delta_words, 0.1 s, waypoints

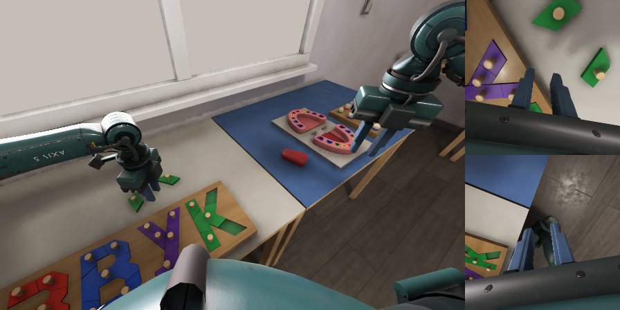R 282 251 288, 0 100 0, 93 0 -36, 24. L -223 419 291, 0 100 -1, 11 1 99, 24. Base. Camera 489, 0 69 73, 100 0 0

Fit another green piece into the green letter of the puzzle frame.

R right 1 down 1 cw 1 L left 73 down 15 away 11 cw 29 B500500500
